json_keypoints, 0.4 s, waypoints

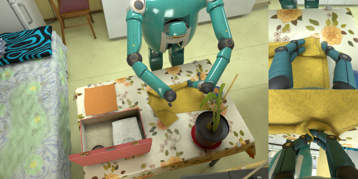R 412 -143 39, -61 4 -79, 13 -98 -15, 0, tips 0 -13 144, 12 -1 145, -12 0 145. L 374 86 35, -69 5 -72, 7 100 0, 45, tips 0 32 145, 12 -30 147, -12 -30 147. Base. Camera 1165 -416 1290, -55 6 -84, 18 98 -5
{"right": {"points": [485.1, -148.1, 133.4, 410.3, -133.5, 40.1, 413.0, -153.1, 37.0], "thumb": [0.0, -12.8, 144.1], "index": [11.5, -1.3, 145.1], "middle": [-11.5, 0.0, 144.6]}, "left": {"points": [457.5, 80.3, 120.9, 376.4, 118.0, 34.7, 372.1, 53.5, 34.7], "thumb": [0.0, 31.6, 145.4], "index": [11.5, -30.1, 146.5], "middle": [-11.5, -30.2, 146.6]}, "base": [0.0, 0.0, 0.000]}

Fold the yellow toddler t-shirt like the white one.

{"right": {"thumb": [0.0, 14.4, 128.4], "index": [11.5, -21.1, 132.7], "middle": [-11.5, -18.7, 133.0]}, "left": {"points": [461.8, 79.8, 126.5, 383.3, 117.5, 37.8, 379.0, 53.2, 37.7], "thumb": [0.0, 31.4, 145.4], "middle": [-11.5, -30.2, 146.7]}, "base": [0.0, -0.2, 0.000]}
